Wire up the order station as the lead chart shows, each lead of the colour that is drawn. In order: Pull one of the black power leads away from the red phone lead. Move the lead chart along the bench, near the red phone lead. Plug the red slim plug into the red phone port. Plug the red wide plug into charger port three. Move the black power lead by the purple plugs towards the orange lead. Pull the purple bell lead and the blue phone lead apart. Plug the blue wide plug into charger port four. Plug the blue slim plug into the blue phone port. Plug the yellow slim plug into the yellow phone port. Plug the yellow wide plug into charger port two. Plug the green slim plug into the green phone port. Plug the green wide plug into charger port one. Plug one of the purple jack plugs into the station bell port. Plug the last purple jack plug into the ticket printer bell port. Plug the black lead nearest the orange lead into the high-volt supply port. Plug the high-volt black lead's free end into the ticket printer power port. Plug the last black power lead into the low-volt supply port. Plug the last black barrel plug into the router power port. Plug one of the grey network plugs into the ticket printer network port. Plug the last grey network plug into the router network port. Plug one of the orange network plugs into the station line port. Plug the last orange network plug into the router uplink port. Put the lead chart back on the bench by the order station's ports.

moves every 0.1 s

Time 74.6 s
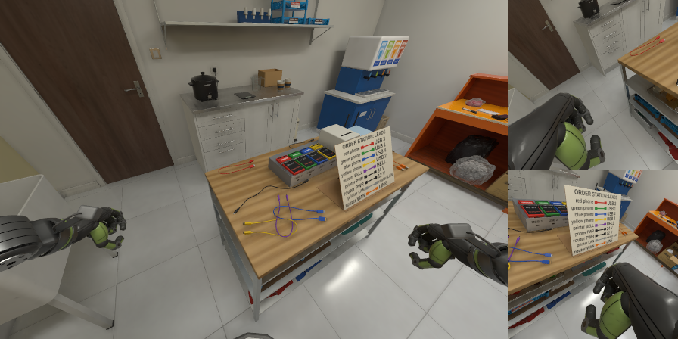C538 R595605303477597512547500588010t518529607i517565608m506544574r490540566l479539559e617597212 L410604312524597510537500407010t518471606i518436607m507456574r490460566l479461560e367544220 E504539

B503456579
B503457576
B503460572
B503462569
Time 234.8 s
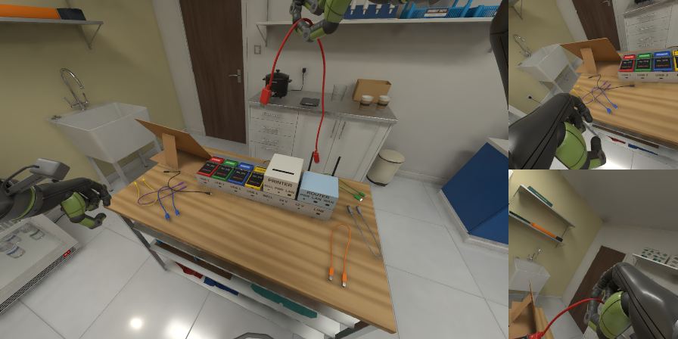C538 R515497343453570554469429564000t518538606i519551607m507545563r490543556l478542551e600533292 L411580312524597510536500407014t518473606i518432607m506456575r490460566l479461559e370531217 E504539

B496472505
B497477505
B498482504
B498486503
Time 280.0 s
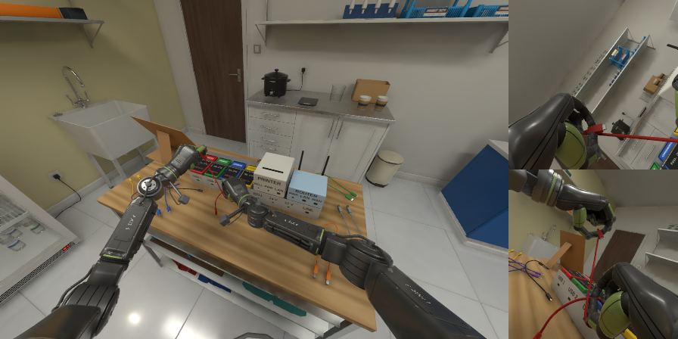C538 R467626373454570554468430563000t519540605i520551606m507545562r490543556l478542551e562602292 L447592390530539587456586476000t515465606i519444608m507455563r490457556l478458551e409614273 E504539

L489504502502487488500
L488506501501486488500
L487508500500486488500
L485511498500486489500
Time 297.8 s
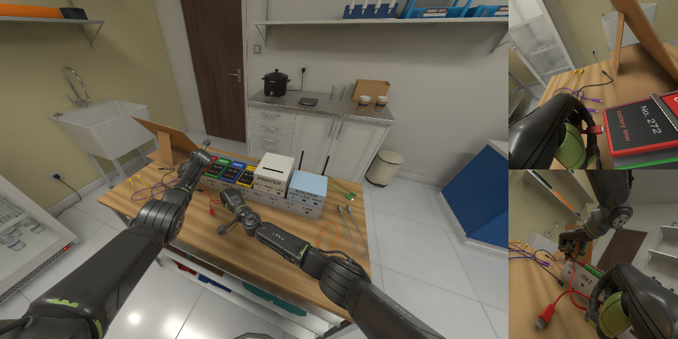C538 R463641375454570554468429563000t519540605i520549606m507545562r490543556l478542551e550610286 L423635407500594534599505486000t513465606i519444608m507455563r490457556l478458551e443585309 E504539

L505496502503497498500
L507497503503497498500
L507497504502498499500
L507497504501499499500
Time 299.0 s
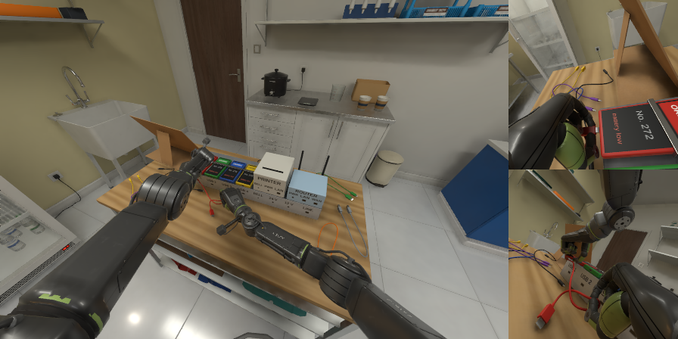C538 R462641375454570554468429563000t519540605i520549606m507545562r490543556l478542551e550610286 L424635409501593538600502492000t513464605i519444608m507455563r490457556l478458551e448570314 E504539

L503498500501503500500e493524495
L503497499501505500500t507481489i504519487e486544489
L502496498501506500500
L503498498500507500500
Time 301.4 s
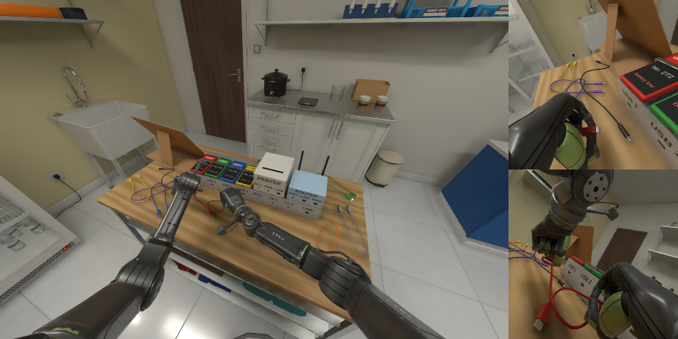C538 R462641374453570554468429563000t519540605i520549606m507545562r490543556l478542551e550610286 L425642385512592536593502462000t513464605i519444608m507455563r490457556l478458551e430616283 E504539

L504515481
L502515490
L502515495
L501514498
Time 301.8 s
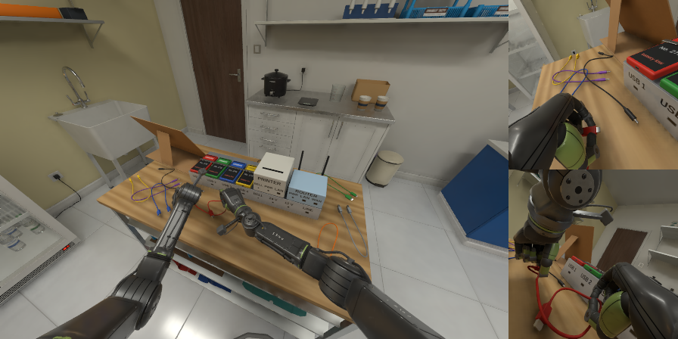C538 R462641375453570554468429563000t519540605i520549606m507545562r490543556l478542551e550610286 L426649380512592536593502463000t513464605i519444608m507455563r490457556l478458551e430619277 E504539

L501513499i505520486
L501508498t506486493i503513491m500500502r500501502l501501501
Lt504498499i500500497m500501507r500501504l501501503
Lt504508502i499489499m500501507r500503507l501502504
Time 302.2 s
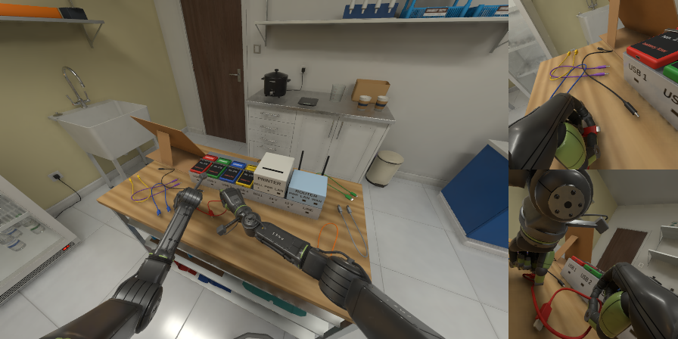C538 R462641375453570554468429563000t519540605i520549606m507545562r490543556l478542551e550610286 L426653380513592536593502463000t515465606i518443608m507456566r490458558l479459552e430620277 E504539

Lt503509502i499489500r500502507l501502507
Lt502510502i499489500m500500502r500501505
Lt500504499i499496500m500500504
Lt500501499i499500500r500500502l500500501
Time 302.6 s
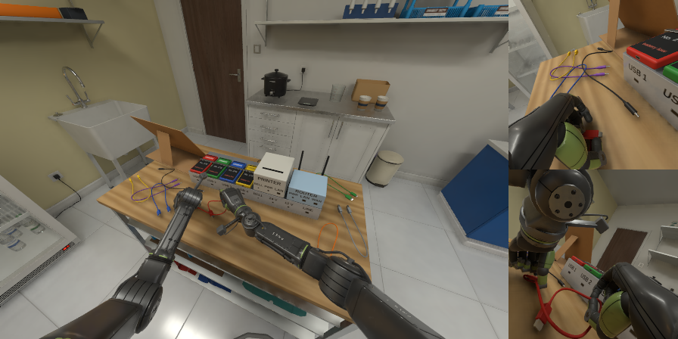C538 R462641375453570554468429563000t519540605i520549606m507545562r490543556l478542551e550610286 L426653380513592536593502463016t518475607i517431607m507457571r490460565l479461559e430620277 E504539

L501497499t499499499i500502500
L500490498
L500481497
L499476495e494497503
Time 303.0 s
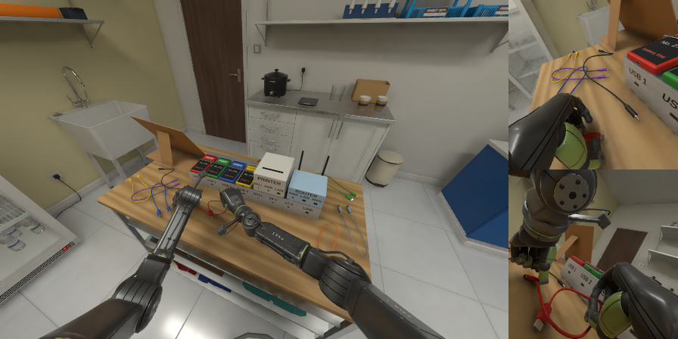C538 R462642375453570554468429563000t519540605i520549606m507545562r490543556l478542551e550610286 L426649379512592536593502463014t517474606i517433607m507456574r490460566l479461559e430620277 E504539

L499475495e493496503
L499478496
L501483497
L501490497
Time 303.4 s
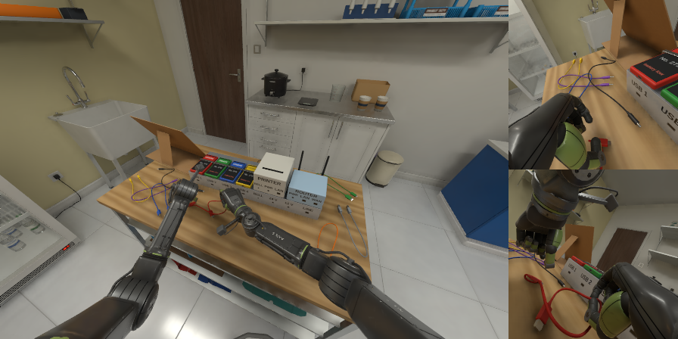C538 R462642375453570554468429563000t519540605i520549606m507545562r490543556l478542551e550610286 L425641378512592536593502463014t517474606i517433607m507456574r490460566l479461559e428619278 E504539

hold
hold
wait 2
L501498499
L501498500
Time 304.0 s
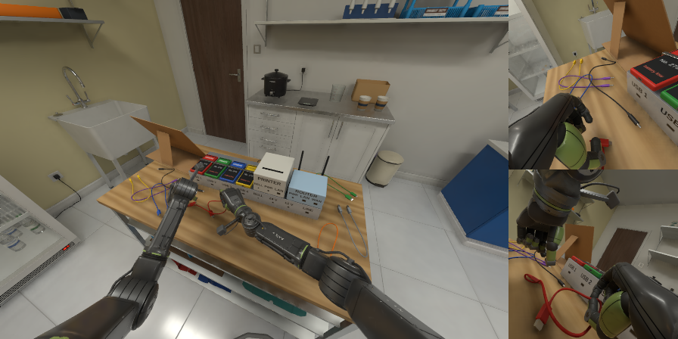C538 R462642375453570554468429563000t519540605i520549606m507545562r490543556l478542551e550610286 L425640378513592536593502463014t517474606i517433607m507456574r490460566l479461559e427619278 E504539

hold
hold
hold
R502498498 L502499499
R504498497 L504499498 B501502500
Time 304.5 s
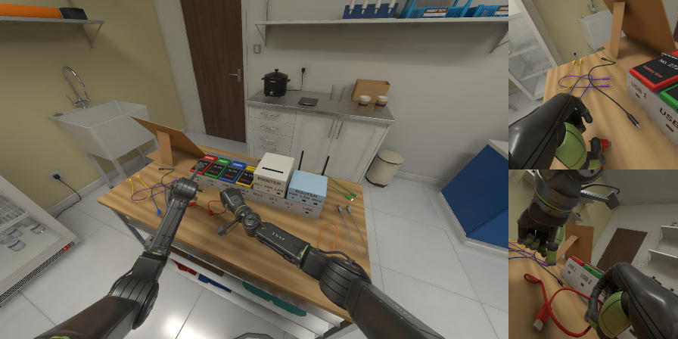C538 R463641374454570554468429563000t519540605i520549606m507545562r490543556l478542551e550610286 L425640378513592536593502463014t517474606i517433607m507456574r490460566l479461559e428619278 E504539

R506498497 L506498496 B502505500
R507499496 L507499496 B503507500
R509500495 L508500495 B503509500
R511499494e514501500 L511499494 B504511500
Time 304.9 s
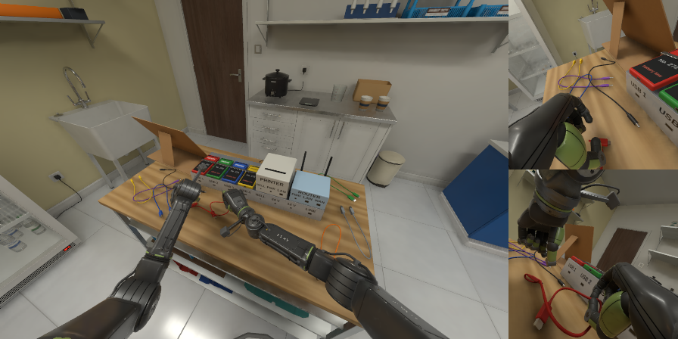C538 R466642373453570554468430563000t519540605i520549606m507545562r490543556l478542551e554611285 L429640376513592536593502462014t517474606i517433607m507456574r490460566l479461559e429620277 E504539

R513498494e516500500 L513498493 B505513500
R514498494e515500498 L514498493 B505514500
R514499493e515501497 L514499494 B505514500
R514498493e515501496 L514499493 B505514500
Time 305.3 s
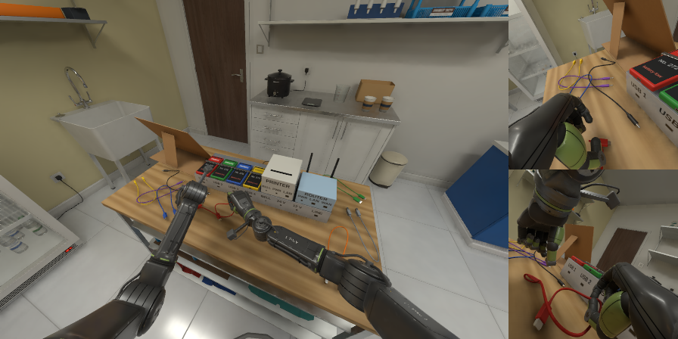C538 R472641370453570554468429563000t519540605i520549606m507545562r490543556l478542551e562611284 L434640374513592536593502463014t517474606i517433607m507456574r490460566l479461559e432621275 E504539

R514498493e515501497 L514499492 B505514500
R514498493e514501497 L514498493 B505513500
R512499494e512501496 L512499494 B505511500
R510499495e509500497 L510499495 B504510500
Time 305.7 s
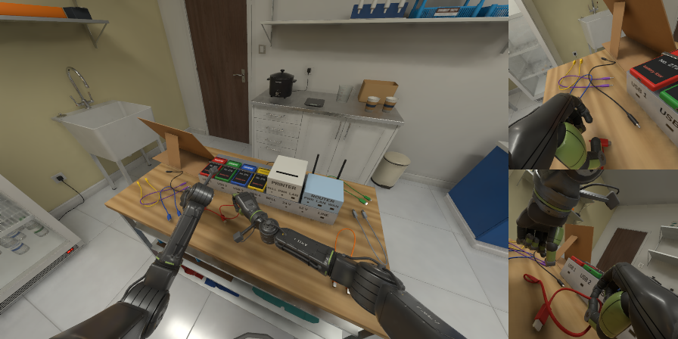C538 R477641368454570554468430563000t519540605i520549606m507545562r490543556l478542551e568611283 L440640371512592536593502463014t517474606i517433607m507456574r490460566l479461559e435622275 E504539

R509499495e507500497 L509499495 B503508500
R507499496e506500498 L507498496 B502506499
R504498497e503500499 L505498497 B502504500
hold
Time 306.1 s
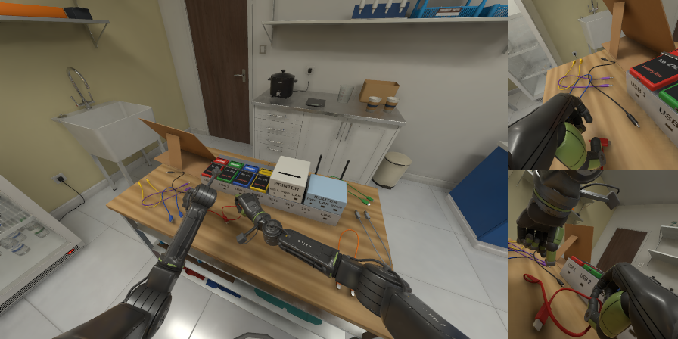C538 R479641367453570554468430563000t519540605i520549606m507545562r490543556l478542551e570611282 L442640370513592536593502463014t517474606i517433607m507456574r490460566l479461559e436623274 E504539

R501499499
hold
hold
L500498499
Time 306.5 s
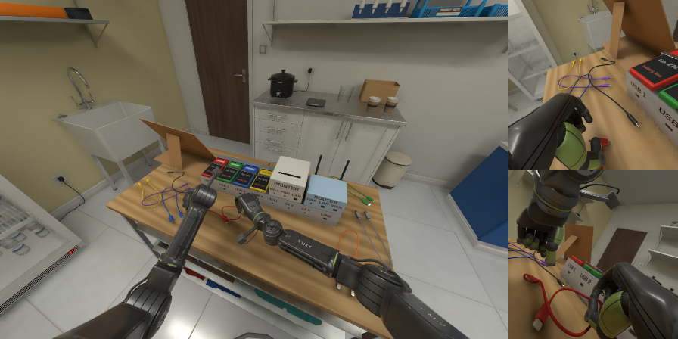C538 R479641367453570554468430563000t519540605i520549606m507545562r490543556l478542551e570611282 L442640370512592536593502463014t517474606i517433607m507456574r490460566l479461559e435623274 E504539

hold
hold
R500497499 L500498498t500501500i500498500
R501488499 L496492492e491499499
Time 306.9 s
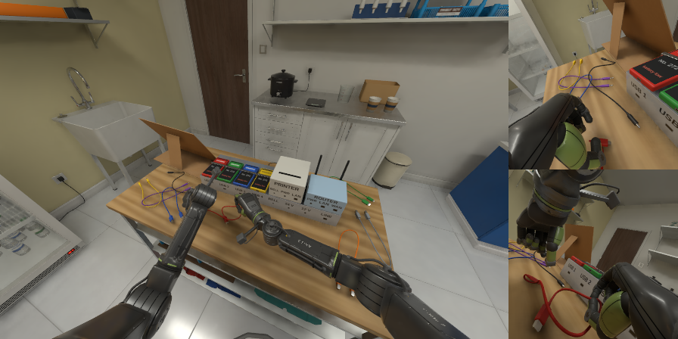C538 R479641367453570554468430563000t519540605i520549606m507545562r490543556l478542551e570611282 L442639370513592536593502463015t517474606i517432607m507456574r490460566l479461559e435623274 E504539

R501476499 L492485485e485500495
R501464499 L488476477500502501500
R501455498 L487472471501505504500
R502449498t502519487e516466522 L493475474502512510500
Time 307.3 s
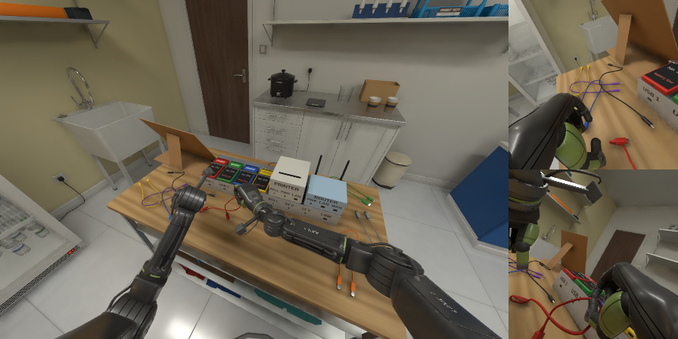C538 R480625367453570554468429563000t519540605i520549606m507545562r490543556l478542551e576603288 L437630360510592537590507458016t517475606i517431607m507456574r490460566l479461559e428623270 E504539

R501447498e514463522 L501481480502518515500
R501446498e511462520 L506487486502521517500
R500447498500499500500e508462518 L508492491502522517500
R498446498e506462516 L509494492502521517500
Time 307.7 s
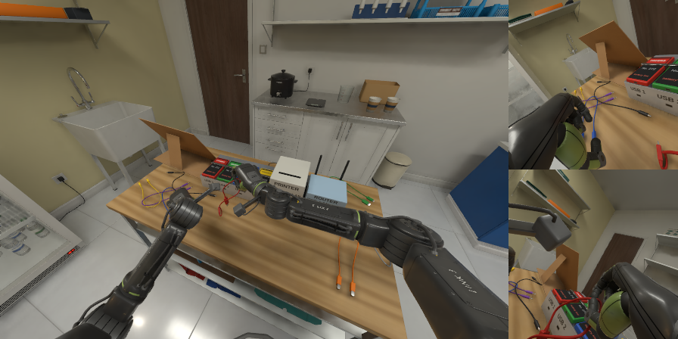C538 R480602367453570554468429563000t519540605i520549606m507545562r490543556l478542551e581586297 L438625355498592538568529433016t517475606i517431607m507456574r490460566l479461559e417623264 E504539

R496446497e502463515 L510493492503521517500
R491446495e497463514 L510493492503521518500
R487447493e493464513 L510493491502520518500
R483448493i504482487e487464513 L509494491502520518500
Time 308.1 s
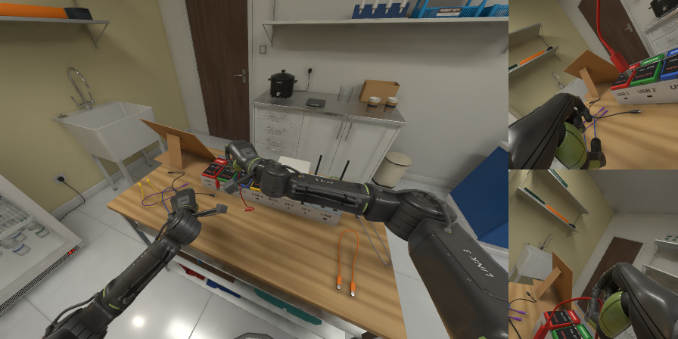C538 R475579365453570554468429563000t519540605i520549606m507545562r490543556l478542551e580570303 L442622352486589544534546418016t517475606i517431607m507456574r490460566l479461559e406619260 E504539

R480451492e483465512 L509494492502520519500
R477452491 L510493492502519519500
R475453490 L510493491502519519500
R474454489 L510494491501519519500
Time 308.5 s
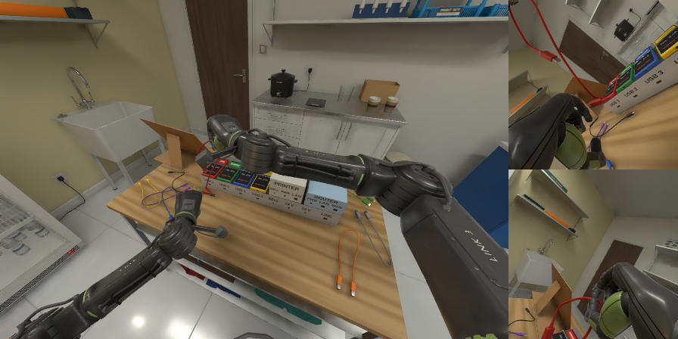C538 R465559362453570554468429563000t519540605i520549606m507545562r490543556l478542551e572556308 L446619349474581552495553415016t517475606i517431607m507456574r490460566l479461559e397613259 E504539

R474455489e473468505 L509494491501519520500
R476458490e477469502 L509494491502519520500
R480463492e479473500 L510494491502519519500
R485474494500499500500 L510495490502519519500
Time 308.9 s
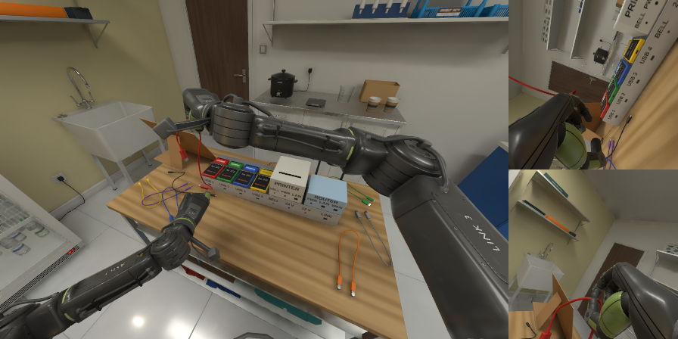C538 R455542358454570554468429563000t519540605i520549606m507545562r490543556l478542551e561543309 L450617346467571563456547424016t517475606i517431607m507456574r490460566l479461559e389606259 E504539

R491479495 L510492491502519519500
R497490497 L510494491502519520500
R500496498 L509493491503519519500
L509494490502520519500
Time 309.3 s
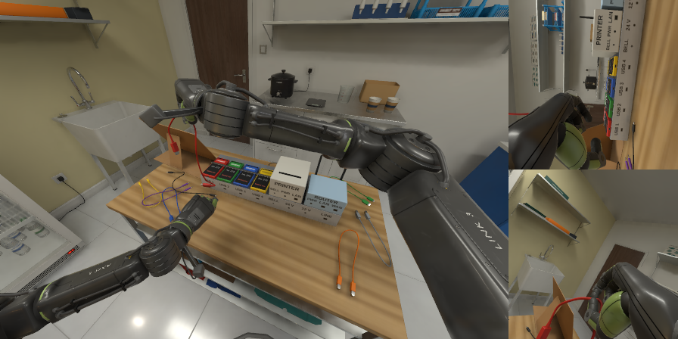C538 R453539358453570554468429563000t519540605i520549606m507545562r490543556l478542551e558540308 L453614342468558575424531443016t517475606i517431607m507456574r490460566l479461559e382597260 E504539

L509493490502520519500
L508493491503520518500
L508493492503520517500
L506493498502518516500
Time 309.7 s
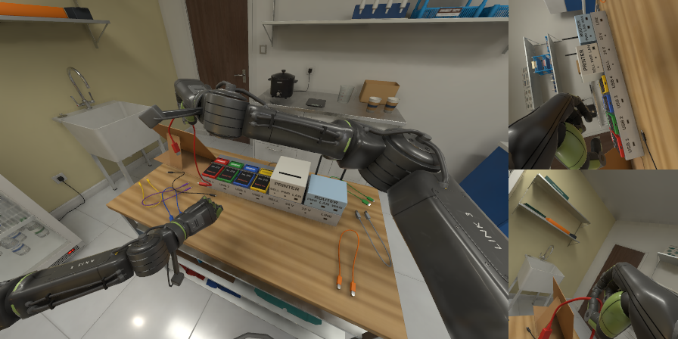C538 R453539358453570554468429563000t519540605i520549606m507545562r490543556l478542551e558540309 L457611340477547585405509469016t517475606i517431607m507456574r490460566l479461559e377587260 E504539

L504494505502514513500
L501497512501508508500
L499499514500503503500
L499498509
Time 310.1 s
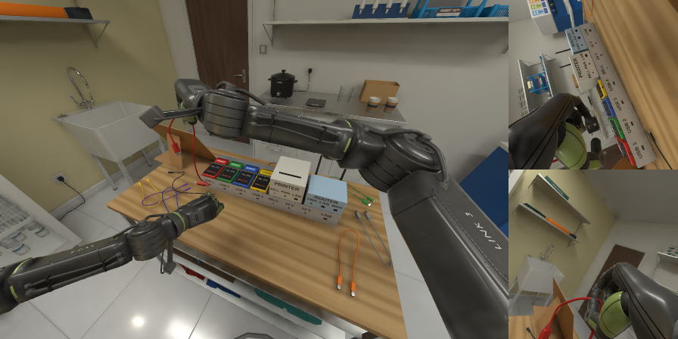C538 R453539358453570554468429563000t519540605i520549606m507545562r490543556l478542551e558540308 L457610345481544588402500479016t517475606i517431607m507456574r490460566l479461559e376582263 E504539

L500498502
R501498498
hold
hold
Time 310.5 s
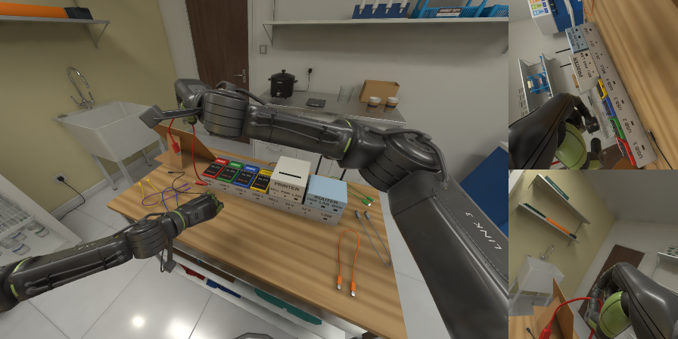C538 R453539358453570554468429563000t519540605i520549606m507545562r490543556l478542551e558540309 L457610345481544588402500479016t517475606i517431607m507456574r490460566l479461559e376582264 E504539

hold
hold
hold
hold
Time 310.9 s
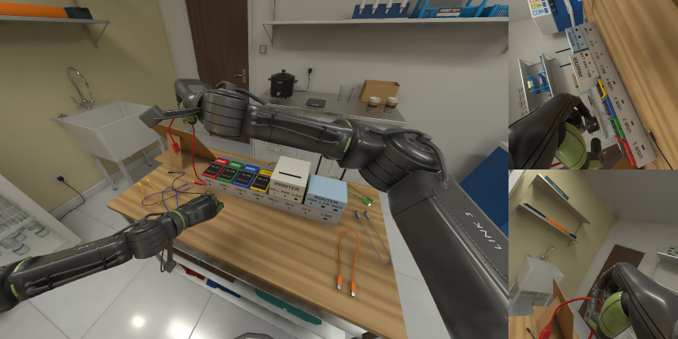C538 R453539358453570554468429563000t519540605i520549606m507545562r490543556l478542551e558540308 L457610345481544588402500479016t517475606i517431607m507456574r490460566l479461559e376582264 E504539

hold
hold
hold
hold
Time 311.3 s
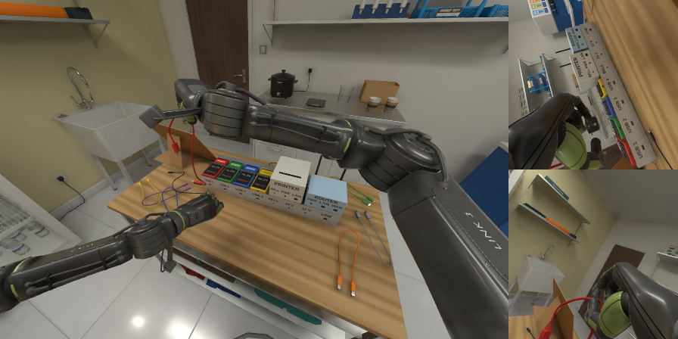C538 R453539358453570554468429563000t519540605i520549606m507545562r490543556l478542551e558540308 L457610345481544588402500479016t517475606i517431607m507456574r490460566l479461559e376582264 E504539

hold
L501498498501500505500t500499500i500501500
L500496496502500510500t500496499i500504499m500500499r500500499l500500499
L499493495502501516500t500498500i500502500m499500500l500501500e503493512
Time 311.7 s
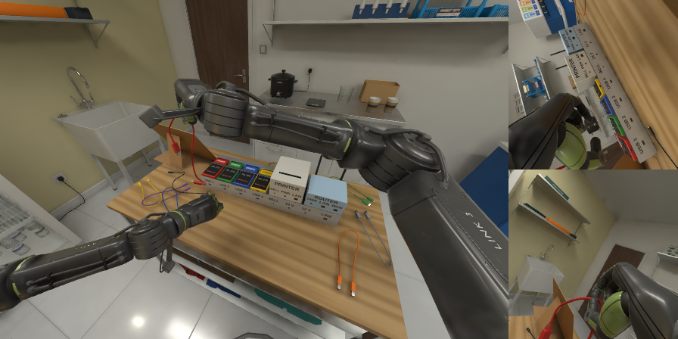C538 R453539358453570554468429563000t519540605i520549606m507545562r490543556l478542551e558540308 L457609344477540589403490479013t517473606i517433607m507456573r490460566l479461559e376582265 E504539

L499492494502500520500t501495499i501505499m500500498r500500498l500500498
L499491494502500523500t500501501i500499501m500500501r500500501l500500501
L498492494502500524500r500500501
L498491494503500525500
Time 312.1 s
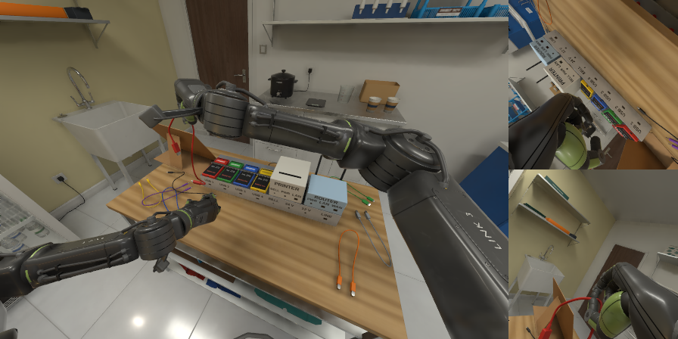C538 R453539358453570554468429563000t519540605i520549606m507545562r490543556l478542551e558540308 L455605342466527590412458479013t517473607i517433608m506456574r490460566l479461560e379581272 E504539

L498492494503500525500
L498492495503500525500
L498492495503500524500
L498492496503500524500
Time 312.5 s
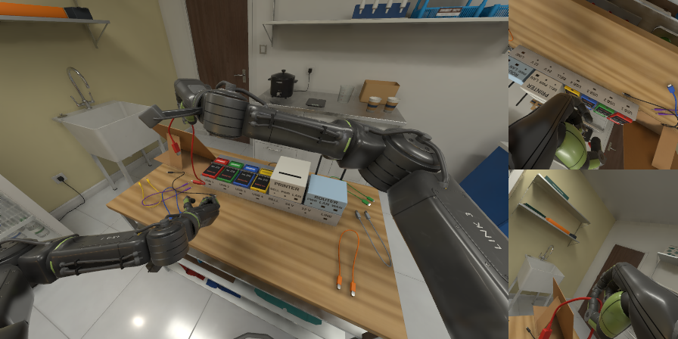C538 R453539358453570554468429563000t519540605i520549606m507545562r490543556l478542551e558540308 L453602341459509591433430477014t517473607i517432608m506456574r490460566l479461560e385583280 E504539

L498492497503500525500
L498493497502499525500
L498493498502499524500
L498493498503500524500
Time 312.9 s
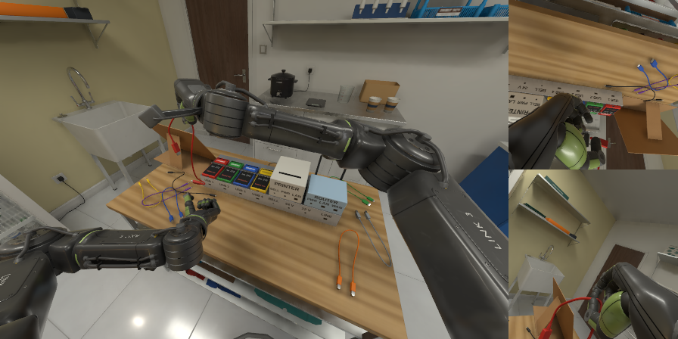C538 R453539358453570554468429563000t519540605i520549606m507545562r490543556l478542551e558540308 L452598340459490591463411474014t517473607i517432608m506456574r490460566l479461560e391584287 E504539

L498494498503500525500e512496514
L498493499503500525500
L498493499503500524500
L498494499503500522500
